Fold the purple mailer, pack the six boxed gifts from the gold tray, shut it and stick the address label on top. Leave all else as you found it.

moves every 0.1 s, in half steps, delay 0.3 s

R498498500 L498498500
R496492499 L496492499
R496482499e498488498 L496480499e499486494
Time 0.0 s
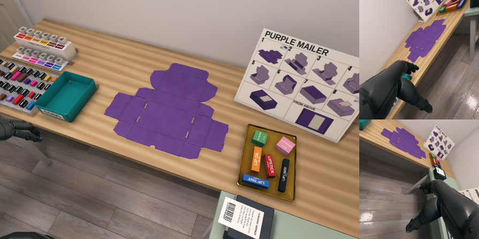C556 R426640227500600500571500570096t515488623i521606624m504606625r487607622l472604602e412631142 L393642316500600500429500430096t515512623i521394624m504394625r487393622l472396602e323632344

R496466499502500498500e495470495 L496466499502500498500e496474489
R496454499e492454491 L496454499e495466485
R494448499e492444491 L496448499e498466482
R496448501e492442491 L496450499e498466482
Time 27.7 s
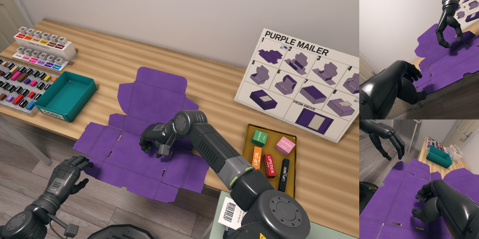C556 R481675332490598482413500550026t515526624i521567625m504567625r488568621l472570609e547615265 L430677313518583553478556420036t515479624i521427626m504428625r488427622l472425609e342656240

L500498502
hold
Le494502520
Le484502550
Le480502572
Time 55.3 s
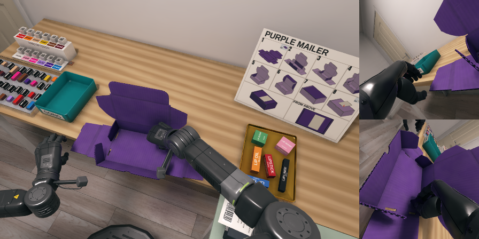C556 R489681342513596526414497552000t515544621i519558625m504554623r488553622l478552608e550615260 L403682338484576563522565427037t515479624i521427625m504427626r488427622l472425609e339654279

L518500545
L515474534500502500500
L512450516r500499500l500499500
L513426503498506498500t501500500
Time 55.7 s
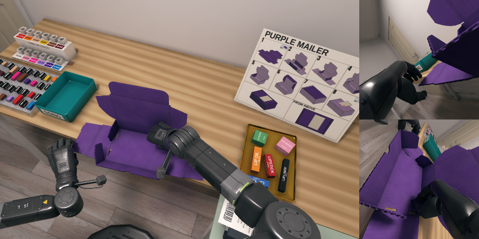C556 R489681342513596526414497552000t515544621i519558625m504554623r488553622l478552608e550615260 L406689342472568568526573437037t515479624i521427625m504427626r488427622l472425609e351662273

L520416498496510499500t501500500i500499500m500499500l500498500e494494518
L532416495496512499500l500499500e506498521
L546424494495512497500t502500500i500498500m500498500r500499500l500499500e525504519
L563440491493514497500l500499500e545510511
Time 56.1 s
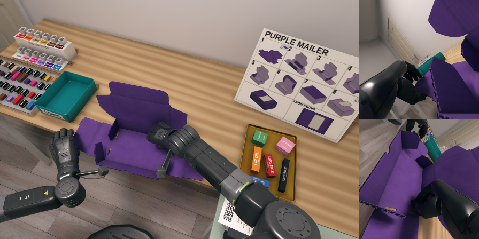C556 R489681342513596526414498552000t515544621i519558625m504554623r488553622l477553609e550615260 L409679346473569568525573436038t514480625i521427625m504427626r488426622l472425609e352661276

L577458486494514499500t502500500r500498500e565520488
L585476484494514499500t503500500l500499500e572520483
L581492487494514499500
L552500493496510499500t504501500
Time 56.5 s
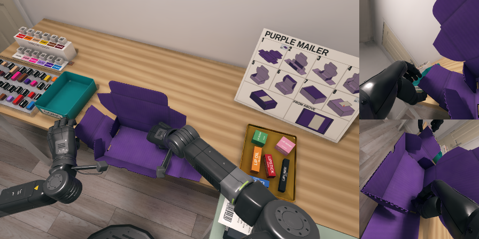C556 R489682342513596525414498552000t515544621i519558625m504555623r488553622l476554609e550615261 L419663344481571567520570431041t513481624i521426625m504426626r488426622l472424609e357662280

L518504500
Lt505501500
hold
L500504508502502498500t506501500
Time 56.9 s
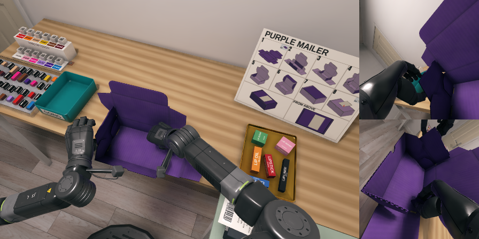C556 R489682342513596525414498552000t515544621i519558625m504555623r488553622l475554609e550615261 L434660341487574566513567427041t513481624i521425625m504425626r488424622l472423609e370665278

L498520521502512498500t506502500
L496536531500524500500t507502501i500498500m500498500r500499500l500498500
L495534524500530500500t507503501
L495524507502532500500t507505501i500497500m500497500r500498500l500497500
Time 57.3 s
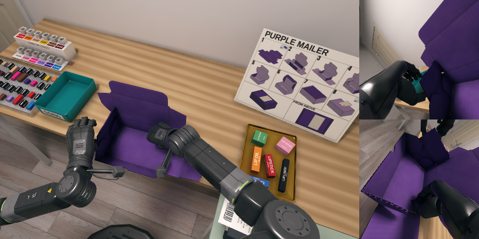C556 R489682342513596525414498552000t515544621i519558625m504555623r488553622l475554609e550615261 L435660341488574566513567427041t513481624i521425625m504425626r488424622l472423609e369665278

L495520495504534499500t506505501
L495518487506534499500t505506500r500498500e421468513
L493520477508526498500t504513500i500494500m500494500r500493500l500494500
L490520473507518496500t503507500i500498500m500499500r500498500l500499500
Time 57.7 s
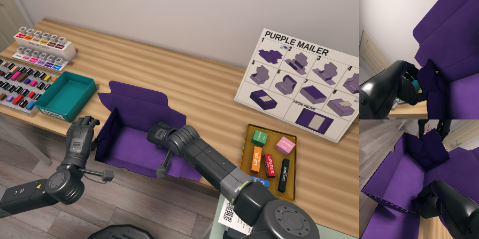C556 R489682342513596525414498552000t515544621i519558625m504555623r488553622l475554609e550615261 L434665344502574568498568427043t516481624i521423625m504423626r488423622l472421609e356662280

L490522473507512496500t501511500i500493500m500494500r500494500l500494500
L491520475508510498500t499505500i501496500m500497500r500498500l500498500
L494518479508504498500t496505500i501491500m500491500r500492500l500492499
L498516482506498499500t496500500m500496500r500496500l500496500
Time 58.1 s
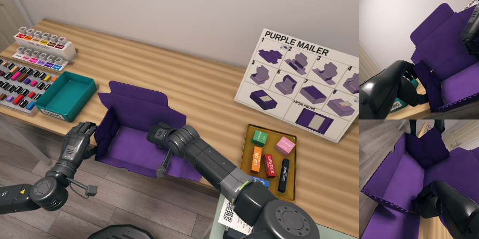C556 R489682342513596525414498552000t515544621i519558625m504555623r488553622l475554609e550615261 L433669340516570570484572432057t519491625i521419625m504419626r488418622l472416609e343656281

L510510488502484500500t497504500i500489500m500492500r500491500l501496499
L517504492500470500500t498502500i500493500m500496500r500496500l500497499
L523500495498462500500t499507500i500490499m500491500r500491500l500493497
L524498497498462500500t500502500i500496499m500497500r500498500l499494498
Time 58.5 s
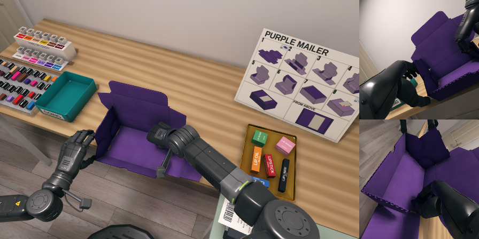C556 R489682342513596525414498552000t515544621i519558625m504555623r488553622l475554609e550615261 L432672335520566573483576437070t517496625i521411625m504412626r488412622l472409609e339655277

L522496506498470502500l500497499e577526486
L519494514500478502500t500498500i501502500m500503500r500502500l500504501
L519490525500484500500t500501500i501509501m500504500r500504500
L516488529500488500500i501507501m500504500r500504500l500503501
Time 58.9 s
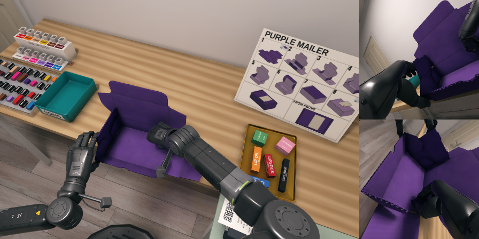C556 R489682342513596525414498552000t515544621i519558625m504555623r488553622l475554609e550615261 L435673333502566575500575434084t515501625i520401625m504405626r488404622l472406607e356664269

L510492520500494502500i501506501m500504500r500504500l500502501
Lt501500500i501500500m500505500r500504500
Lt502486501i500505500m500502499
Lt503471500i500512500m500505499
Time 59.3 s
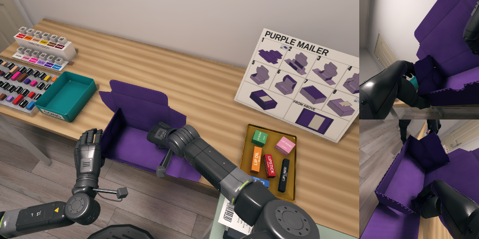C556 R489682342513596525414498552000t515544621i519558625m504555623r488553622l475554609e550615261 L438671336492565575508576435079t514502624i520408626m504409626r488409622l473409608e367666270

L502500508498500500500t503460498i499518500m500507499r500501500
L501498516492508500500t502469497i500516500
L503496522486516501500t502478494i500519497m500514498r500505500l500504500
L503494526484520499500t503491497m500514499r500510500l500510500
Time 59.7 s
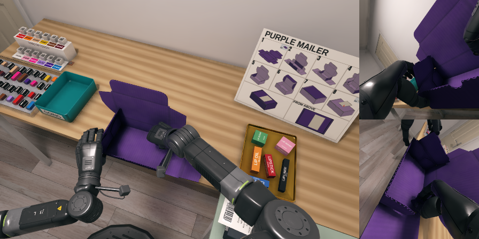C556 R489682342513596525414498552000t515544621i519558625m504555623r488553622l475554609e550615261 L439671337491565575508576435067t514495625i521412626m504413625r488412622l473411609e368666270

L505494523484520499500t503497499i501514498r500515500l500514500
L506498517490514500500t503501500i501509499m500504501r500516500l500515500
L506500509t503503500i501504500m500499501
hold
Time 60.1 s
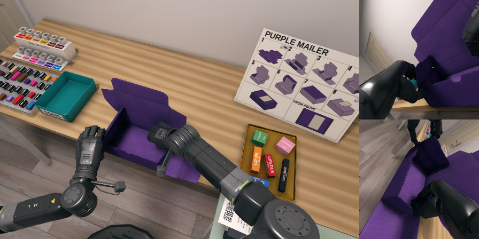C556 R489682342513596525415498552000t515544621i519558625m504555623r488553622l474554609e550615261 L439670340498571570502570429033t512473623i520424625m504427624r488417622l473416610e364665273

Lt503502500i501501500
L505504505500504500500
L505504505502518500500t501500500i501500500r500499500
L506504507502530500500t500499500i500499500l500499500
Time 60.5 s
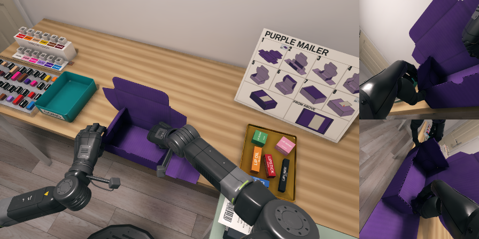C556 R489682342513596525415498552000t515544621i519558625m504555623r488553622l474554609e550615261 L440669341501574567498567426034t513478623i520428625m504430625r488433622l473431610e362665275

L506506507504536499500t499500500i500498500m500499500r500498500l500498500e434470534
L506506509504538499500t500499500i501500500m500499500r500499500
L506506509504540499500t501500500i501500500r500498500l500498500
L506506507504536499500t501503500i501498500m500496500r500496500l500496500
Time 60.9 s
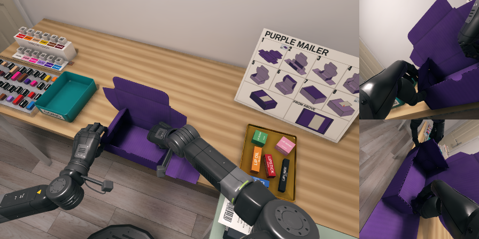C556 R489682342513596525415498552000t515544621i519558625m504555623r488553622l474555609e550615261 L440669342511573567488568428037t513480623i519426625m504430625r488432622l473430610e356663277

L505506505502524500500t502511501i502491500m500487500r500485500l500486500
Lt503518501i503485500m500483501r500485500l500484500
L505504505t503518501i503485500r500487500
Lt503514499i504489499r500492499l501495499
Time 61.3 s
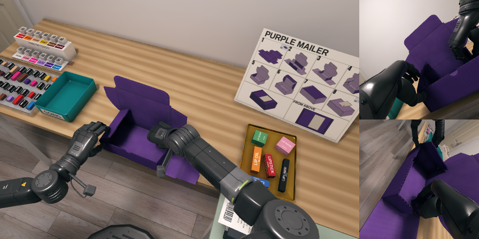C556 R489682342513596525415498552000t515544621i519558625m504554623r488553622l473555609e550615261 L441670342528571565471571436043t513482623i518422625m504427625r488429622l473427610e343655283

Li503494500l500497499
Lt500501500i502500501
L501500504t499496501i500504501r500499500l499496499
L504494509498506500500t499485502i499511501m500503500
